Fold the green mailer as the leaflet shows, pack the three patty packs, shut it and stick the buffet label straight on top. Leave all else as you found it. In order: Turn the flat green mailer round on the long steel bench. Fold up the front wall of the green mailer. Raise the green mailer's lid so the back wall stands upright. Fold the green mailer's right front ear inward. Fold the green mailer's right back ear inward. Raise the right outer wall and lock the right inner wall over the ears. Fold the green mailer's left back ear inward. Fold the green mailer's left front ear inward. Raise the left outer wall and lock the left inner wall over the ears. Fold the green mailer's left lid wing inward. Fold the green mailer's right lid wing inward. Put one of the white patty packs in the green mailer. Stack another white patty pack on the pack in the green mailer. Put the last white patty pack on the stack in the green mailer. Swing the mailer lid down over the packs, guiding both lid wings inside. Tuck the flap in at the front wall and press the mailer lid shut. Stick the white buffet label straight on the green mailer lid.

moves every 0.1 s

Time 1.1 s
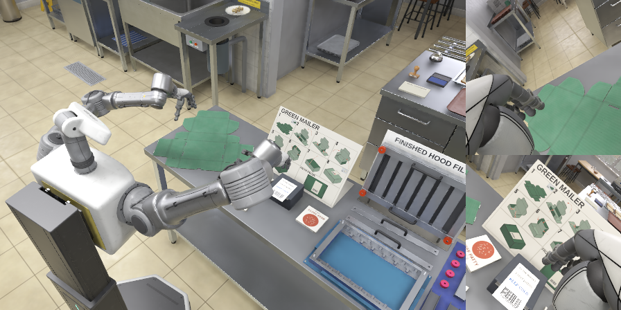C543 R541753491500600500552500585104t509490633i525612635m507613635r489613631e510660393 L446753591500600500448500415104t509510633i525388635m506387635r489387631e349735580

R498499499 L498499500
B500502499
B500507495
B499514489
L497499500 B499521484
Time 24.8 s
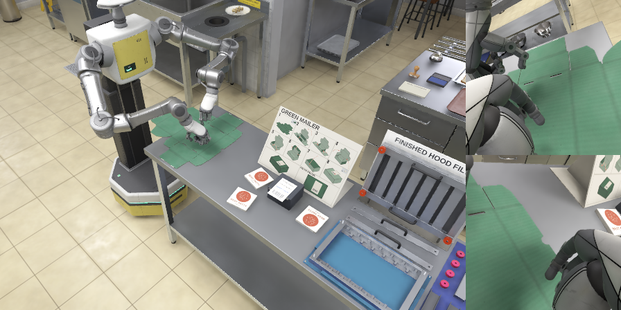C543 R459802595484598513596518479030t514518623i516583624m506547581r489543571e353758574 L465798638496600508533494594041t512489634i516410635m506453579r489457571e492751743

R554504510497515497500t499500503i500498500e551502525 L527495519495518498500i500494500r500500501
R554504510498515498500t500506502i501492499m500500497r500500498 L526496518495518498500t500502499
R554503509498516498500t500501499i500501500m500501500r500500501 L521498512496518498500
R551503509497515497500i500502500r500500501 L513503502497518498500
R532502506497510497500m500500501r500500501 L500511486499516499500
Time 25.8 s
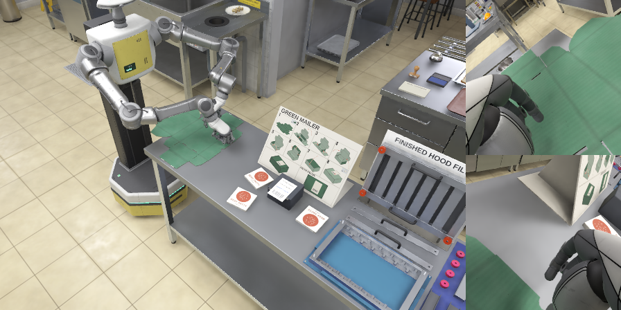C543 R488805600491599513587514453029t514519622i517582624m507547580r489543571e381758591 L473803636501600501569499572046t512492633i516407635m506453580r489457571e493748740

hold
hold
R498500498 L498499498
R497500497 L497499498
hold
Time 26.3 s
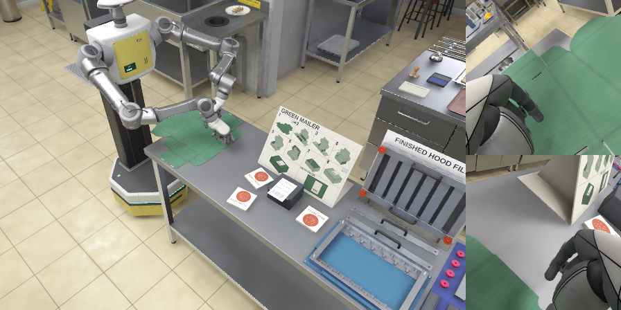C543 R488805599491599512587514453029t514519622i517582624m507547580r489543571e381758591 L473803636501600501569499572046t512492633i516407635m506453580r489457571e493748739

hold
hold
L499510501
L499520502e498507498
L498522502501500500500e497509497
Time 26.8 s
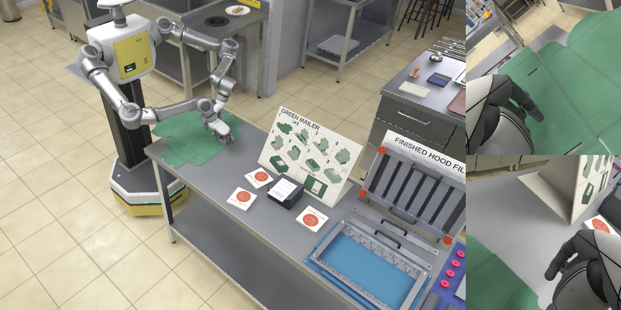C543 R487805599491599512587514453029t514519622i517582624m507547580r489543571e381758591 L473808636501600501569499572046t512492633i516407635m506453580r489457571e492750739

L498517502e497508497
L498514501
L499512501
L499517501
L499521501
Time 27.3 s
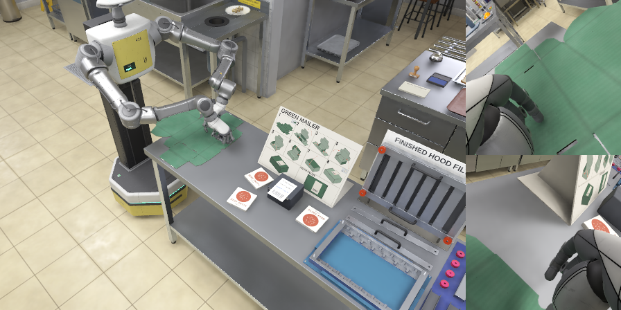C543 R487804600492599512587513453029t514519622i517582624m507547580r489543571e381758591 L472811636500600499569500572046t512492633i516408634m506453580r489457571e491752739

L500522502i500498501
hold
hold
Li499497501
R501502499 Lt500499500
R502512502 Lt500499501
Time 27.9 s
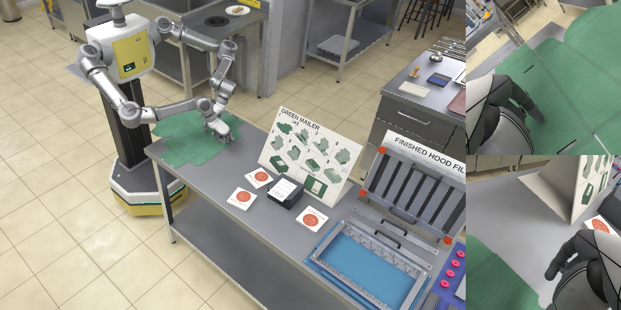C543 R487804600491599512587513453029t514519622i517582624m507547580r489543571e381758592 L472811636500600499569500573046t512492633i517408634m506453581r489457571e491752739

R503522504
R503524504 Lt500498501i499496502
R502518502 L500522502
R499510501
R496504502
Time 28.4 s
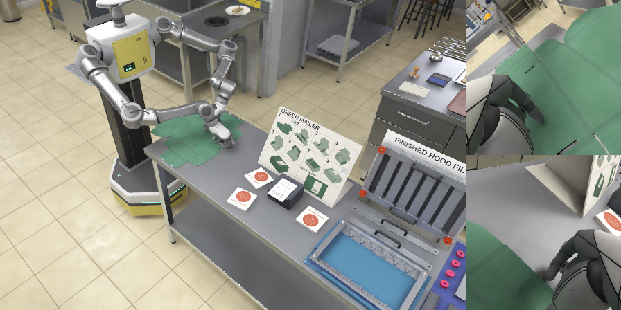C543 R488813602491599512587513453029t514519622i517582623m507547580r489543571e382763595 L472811636500600499569501572046t512493633i516408635m506453581r489457571e491752739

R494501503501500501500 Li499494500
R494501504
R494502504 Li499493500
R494502504i500497500 Lt500497500
R495499504i500494500e497499496 Li499493500
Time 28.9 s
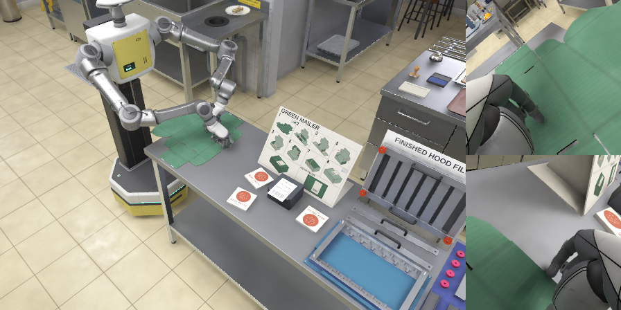C543 R485813604492599513587513453033t515519622i516589624m507547580r489543571e380764594 L472811636500600499569501572045t512492633i516408635m506453580r489457571e491752739

R496496503500500500500i501491500e498497496
R496494503499500498500i501489499 Li499493500
R496492503498500495500i502486498 Li499493500
R494493504495500491500i502484497 Li499493500
R492493506493499487500i503482496
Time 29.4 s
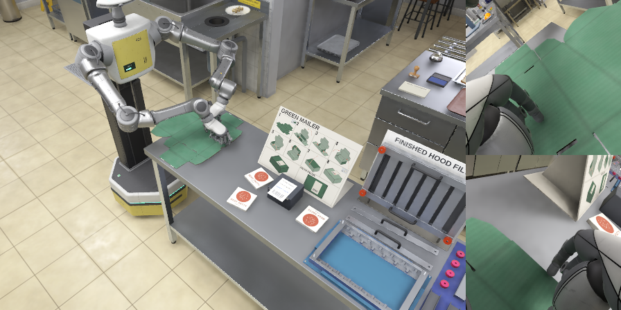C543 R484810605499600508587505451034t515519622i515592625m507547580r489543571e376765591 L472811636500600499569501572045t512492633i517407634m506453580r489457571e491752739

R490493508492499485500i503480495 Lt500498501
R490492509492499485500i503478495 Li498493500
R494490507495500490500i504477494 Li498492500
R499489503498501498500i504476493
R505490494502502507500i504476493
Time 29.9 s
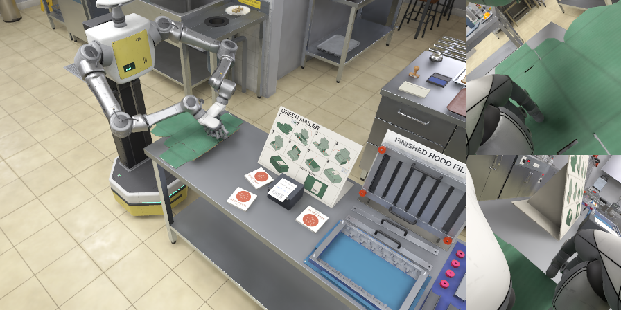C543 R482805606519598497586482451032t515519622i516587624m507547580r489543571e368771590 L472811636500600499569500572046t512492633i517407634m506453581r489457571e491752739

R508493487506504513500i503480494e522475498
R508496480508505516500i499505503
R505501477508506517500i498514505
R503504476508506517500i498514504
R502504478507505516500 Li498491500
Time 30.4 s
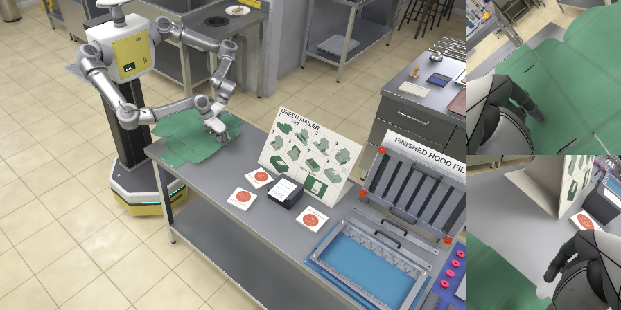C543 R484803598491599509581512443028t514519622i517579623m507547580r489543571e380759591 L472811636500600499569500572045t512492633i517407634m506453580r489457571e491752739

R502502486504503510500
hold
hold
hold
R500502498 Li497491500
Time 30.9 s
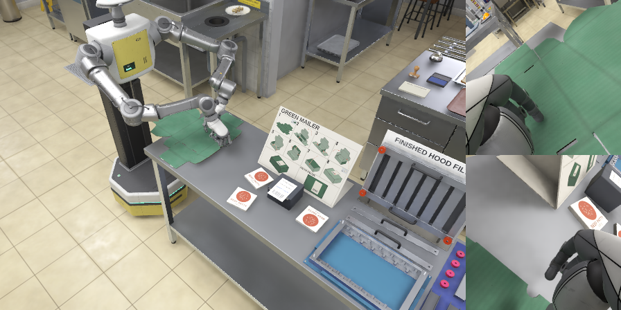C543 R484803595483598512579521442029t515519622i517582623m507547580r489543571e384756593 L472811636500600499569500572045t512491633i516407634m506453580r489457571e491752739

hold
R501502498
R502503498
Lt500499501
hold
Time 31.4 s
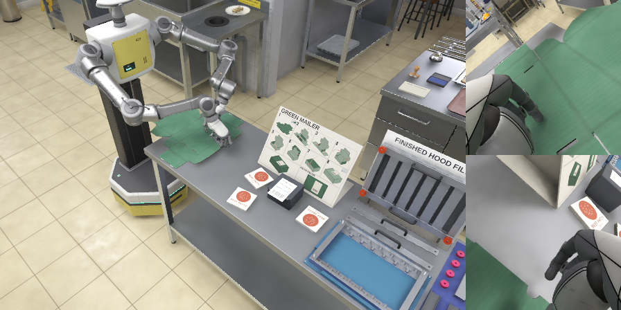C543 R484804595483598512578521442029t515519622i517582623m507547580r489543571e384756593 L472811636500600499570500572045t512491633i516407634m506453581r489457571e491752739

hold
R495506495502502501500
R491512492503504503500
R489514490503505504500 Li497490500
R490513491503504504500
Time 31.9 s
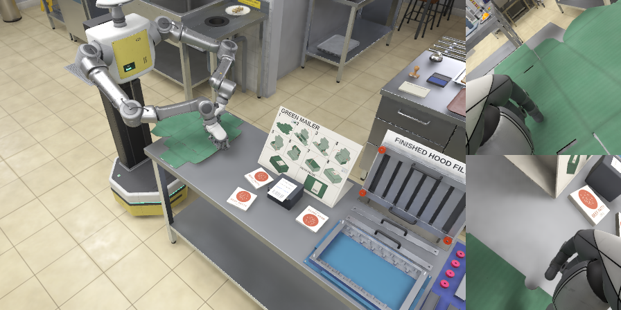C543 R481807593480597516575525439029t515519622i517582623m507547580r489543571e383757593 L472811636500600500570500572045t512491633i516407634m506453580r489457571e491752739

R489513491504504504500
R489512492504504504500
R488506499505503505500 Li498489500
R487498507506501507500 Lt500500499
R486488511505500506500
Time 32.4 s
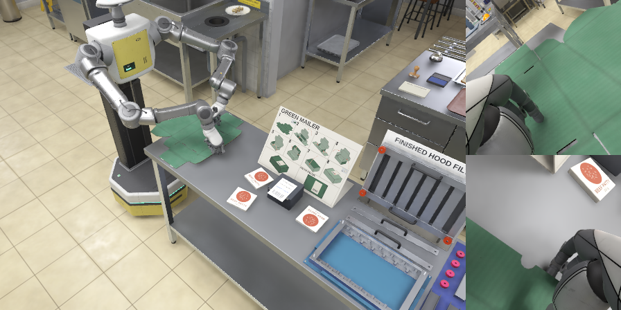C543 R475811592475594524570535437029t515519622i517582623m507547580r489543571e381759592 L472811636500600499570501572045t512491633i516407635m506453580r489457571e491752739

R486480512504500504500e495493491 Li498489499
R483478514i500498500 Lt500500501
R480480517i500496500
R477487520i500493500 Lt500501501
R476494522i500491500 Li497489499
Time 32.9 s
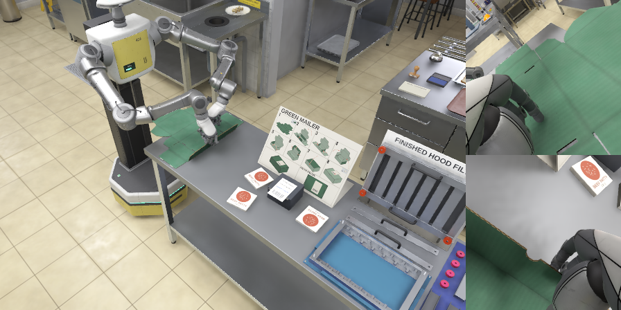C543 R467801599471592527568540438032t515519622i516588624m507547580r489543571e376758587 L472811636500600499570501572045t512491633i517407635m506453581r489457571e491752739

R477504520i501491500
R479511518i501492500
R482515515i501491499
R486516512 Lt500501501i497489499
R491514508 Li497489498
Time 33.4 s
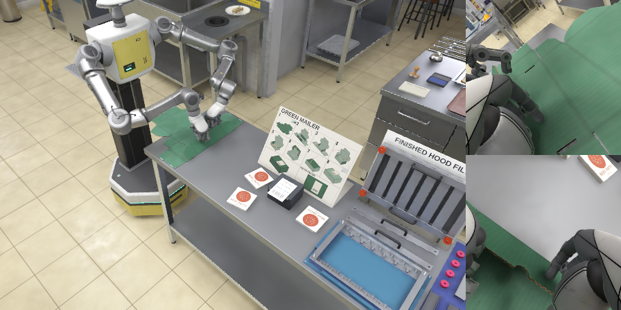C543 R456803609472592527568539438031t514519622i516584623m507547580r489543571e369764586 L472811636500600499570501572045t512491633i517407635m506453580r489457571e491752739

R494512506i501491499 Li496489498
hold
R497508504501499502500i501492501
R497497501498498499500 Li498496500
R497485496495497495500 Li498497501
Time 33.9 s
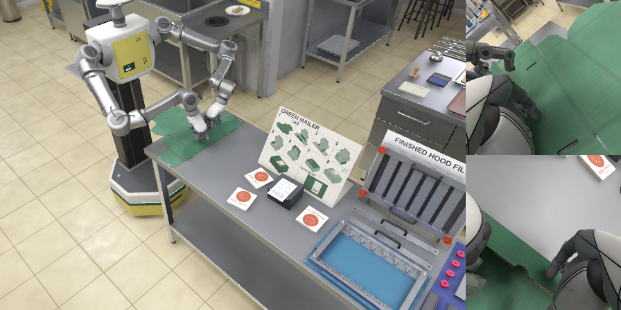C543 R455804609472593526568538437030t514519622i516583622m507547580r489543571e368765585 L472811636501600500569499572049t512492633i515401633m506453581r489457571e491752738

R495478490495497491500e485492486 Li499499501
R493477485496497489500 Lt500502500i499500501
R487483481500497487500i500500501 Li499501501
R484489479503498487500i499504501 Li500502501
R488494485504499491500i499506500 Li500503501
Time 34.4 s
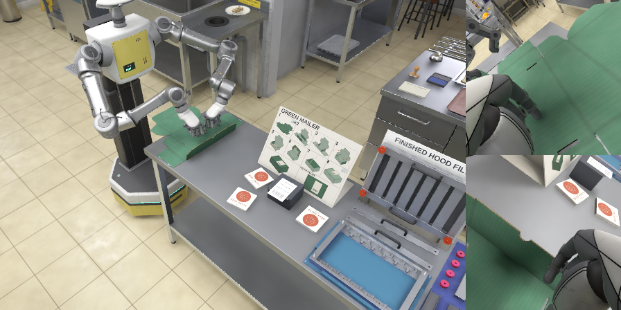C543 R450793602492598520577519440027t514519622i517577624m507547580r489543571e354764578 L472811636501600499570500572049t512492633i515401634m506453580r489457571e491752739

R496498493 Li500504501
Lt500501501i500505501
Ri500501500 Li500505501
Lt500500501i500506501
Li500507501
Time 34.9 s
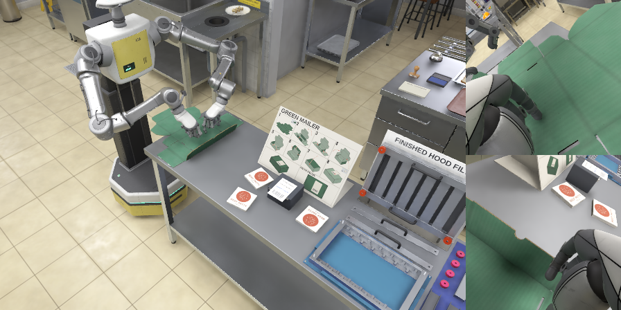C543 R449793600495597522578518440029t515519622i516582623m507547580r489543571e351765577 L472811636501600500569500572049t512493633i515402634m506453580r489457571e491752738

R502501500 Li501508501
Li501508501
Lt500498500i501509501
Li501510501
Lt500497500
Li501511501
R493500502501501497500t499496503i500504503 Li501512501
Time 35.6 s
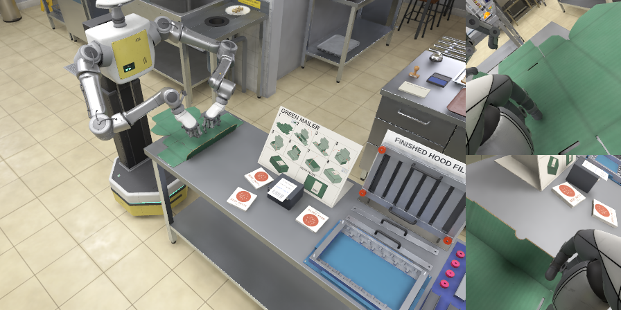C543 R449793600495597522578518440029t515519622i516582623m507547580r489543571e351765577 L472811636500600499569500573049t512493633i516403634m506453580r489457571e491752738

R478499507503502491500t499494506i500507507 Lt500496501
R465500510504503487500t498490509i500506508 Li501514501
R460500511505504486500t498491508i500509508
R461500511506505486500t497487505i500508505 Lt501495500i502515500
R462500512506504485500i500512503
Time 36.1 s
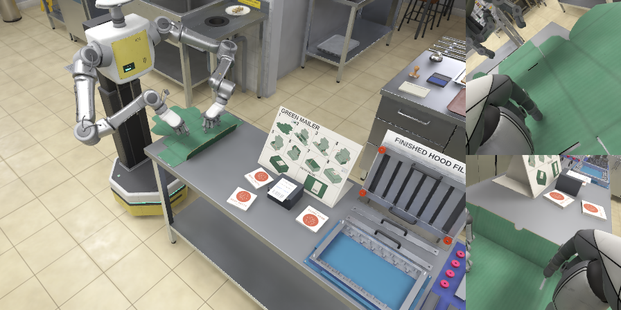C543 R436792604514595527577507437046t512508633i516593634m507547580r489543571e328776578 L471811636500600499569500573049t511494633i516404634m506453580r489457571e491753738

R461501513505504485500t498490501i500512501 Li502515500
R461501512505504486500t498490500i500512500e437519521 Lt501494501i502516501
R466501510505504488500t498491499i500509498e444514521 Li502517501
R477501507504502492500t499494499
R491499508502501494500i500503499e477486494 Lt501493501i502518501
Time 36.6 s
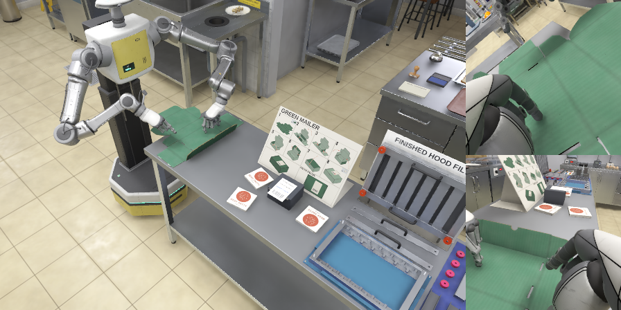C543 R416791610540585534572493431071t509491633i516608635m507547580r489543571e300784587 L471811635501600499569500573050t511494633i516404634m506453580r489457571e491753738

R498499509500500495500e485437458 Li502518500
R490502503502501496500e486393441 Lt501492500
R483503498503502497500e487399455
R481503500504502496500e488430477 Li502519500
R477504508504501492500e477467497 Lt501491501
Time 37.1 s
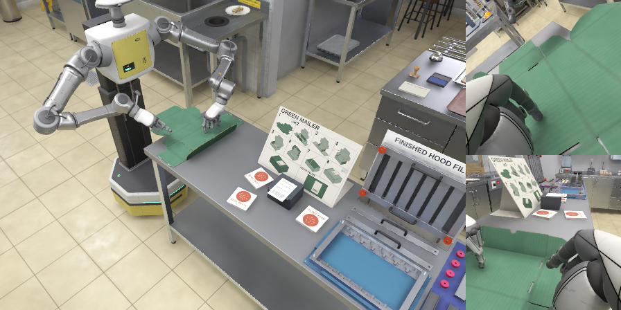C543 R411791612547582534570489429073t509490633i516611635m507547580r489543571e294747568 L471811635500600499568500573050t511495633i516404634m506453580r489457571e491753738

R471507516505501488500e460500515 Li502520500
R471513525505499485500e454525527
R475519533505497483500e456538535 Lt501490501
R480523536505496483500 Li502520500
R483524536505496483500e458550553 Li503521500
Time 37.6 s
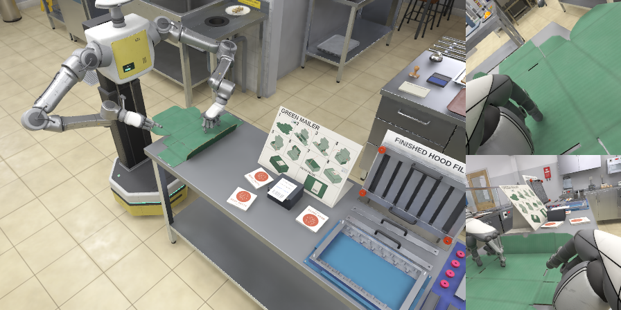C543 R397796626566563541566476429073t509490633i516611635m507547580r489543571e273758582 L471811635501600499569500573050t511495634i516405634m506453580r489457571e491753738

R489525532505496484500e458557568
R497527526505495486500e461565590 Lt502489500
R506526518504495492500e472575618
R506522506503498495500e487571637 Li503522499
R505513500503499494500e504552618
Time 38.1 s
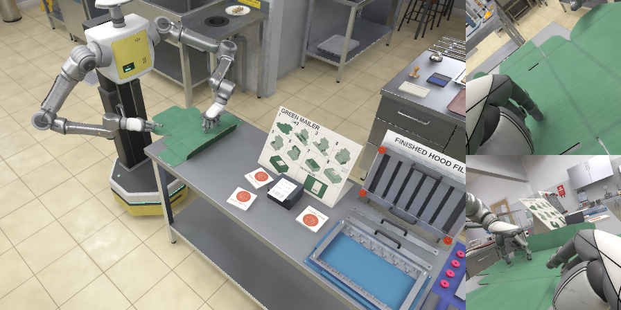C543 R395807638573546550566469432073t509490633i516611635m507547580r489543571e257791631 L471811635500600499568500573050t511495633i516404635m506453580r489457571e491753739

R506511502503499494500e516532584 Li503523499
R513512508504498495500e522523554 Lt502489501
R517511513505498495500e524519537 Li502523499
R519508515505497495500e522516526 Lt502488501
R517502514505497496500e518511515 Li501520499
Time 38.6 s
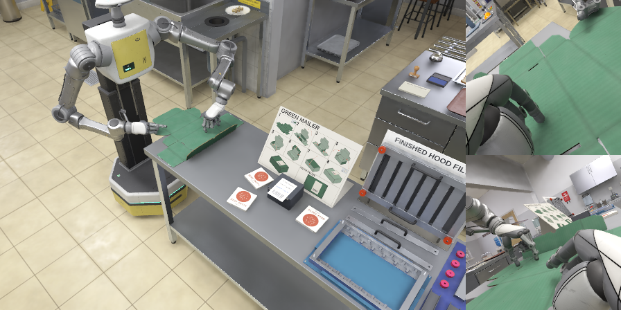C543 R400812642576534556565466432074t509489633i516611635m507547580r489543570e267804660 L471811635501600499569500572047t511495634i517410634m506453580r489457571e491753738

R513489508504498497500e507504495 Li501517499
R509476502503499498500t500502501r500501502e497498475 Li501512499
R506469498503499499500r500500502e493494462 Lt502488500i500504501
R505467496504500499500t500504501 Li499497502
R508465492505500499500t500505502 Lt502488500i499491503
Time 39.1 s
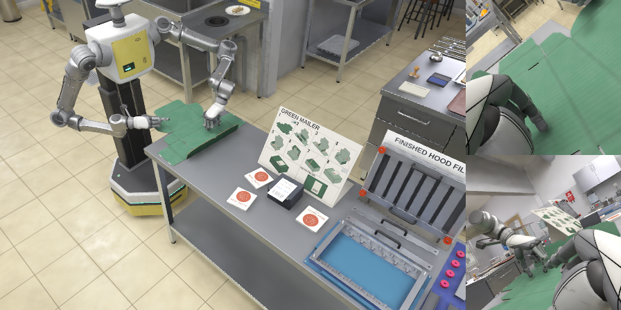C543 R403800644576528559566468432076t508487632i516611635m507547580r489543572e266803647 L472811636502600501569498572038t511494634i518426632m506453580r489457571e491752738

R511463489506501499500r500500499 Li498487503
R513461486507502498500t501506502e508479425 Li498483503
R514462484508502498500e514480437 Li498480503
R516464482508502499500t501507502e518485451 Li497477502
R519466479508504500500t501507502e521490462 Li497473502
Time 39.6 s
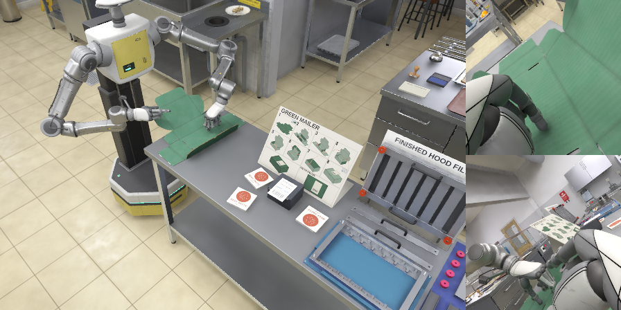C543 R408782638577520561564474428075t508488632i516611635m507547580r489543571e271792613 L472811636502600500569499572037t512492634i518424633m506453581r489457571e491752738

R521471476507505500500t501507502e524492468 Lt501491500i496470501
R523475473506506501500e526491468 Lt501492500i496468500
R525479470505506501500e527489469 Lt501494500i496466499
R526486469503507502500 Li496464498
R525498471500507505500 Lt500497500i496463497
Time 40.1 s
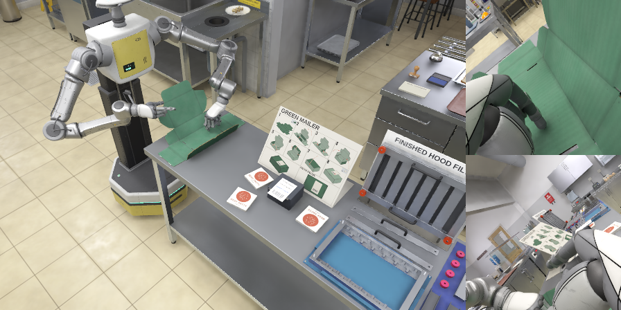C543 R420767624582515556558484420072t509491633i516611635m507547580r489543571e284785595 L473811637501600500570499572035t512487633i517419634m506453581r489457571e491752739

R523510474497507508500 Li496463497
R521519475494508510500e522484476 Lt500502501i498468496
R520525477492508512500t500503501 Li501489497
R518526482491506514500t500501500 Li503516503
R516526487491505515500 Lt500493501i503520506m500500499
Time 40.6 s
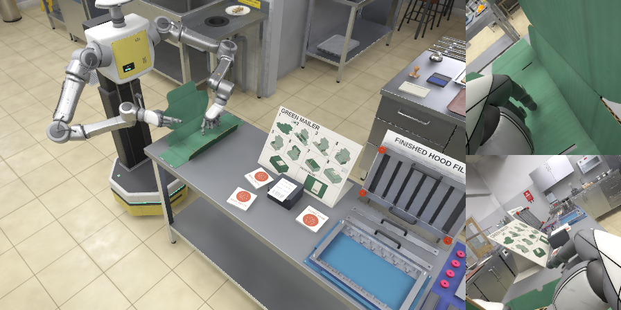C543 R430777611583535543550485415069t509494634i516611635m507547580r489543571e295777583 L472812635504600503569495572055t512489633i514384630m506453581r489457571e491752737

R514526490490505516500t500499500 Lt501478498i503537506m500500497r500500497
R514528492491505516500t500499499 Lt503464493i505551502m500500496
R513527494494503516500t500498499e526486485 Lt503460491i505555499r500500497
R511528495498500516500t500498499e523484485 Lt503464491i505552497m500500497r500500497
R509528495503497516500e519481485 Lt499489497m500500497r500500497
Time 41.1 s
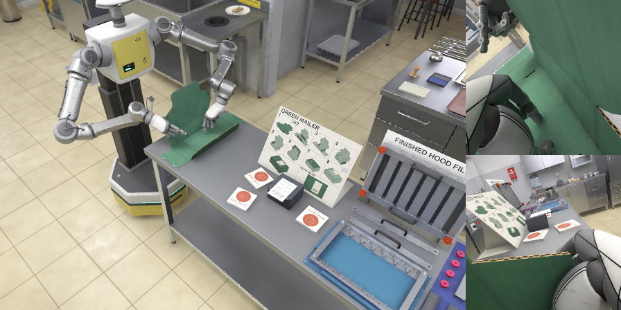C543 R435792607572561533549488414071t509492633i516611635m507547580r489543571e307770575 L471811635499600497569503572005t519454626i514412635m506453576r489457568e491753739

R507528498507494515500e515480486 Lt493536507i502494499m500500504r500500504
R506525500509491513500t500501500 Li501480500m500501504
R506522501509489510500t500503500 Lt494532505i500469502
R505517503509487507500 Lt494531503i500468501m500499502
R503514504510486505500 Lt494533502i500465501
